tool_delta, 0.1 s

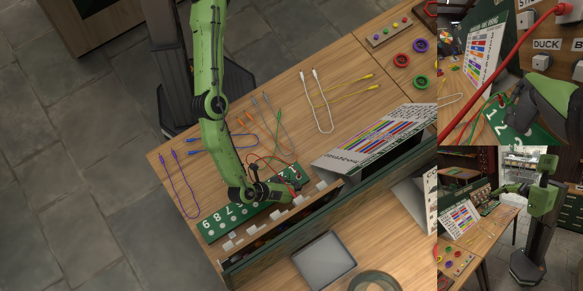R 142 1630 501, 30 75 59, 90 -2 -44, 1, tips 18 35 107, 19 57 108, 7 45 63, -10 43 56. Base. Camera 2512, -5 93 36, 100 6 0

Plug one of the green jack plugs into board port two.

R495501506498500503499t501510495i501492495m500500500r500500500 B500500500
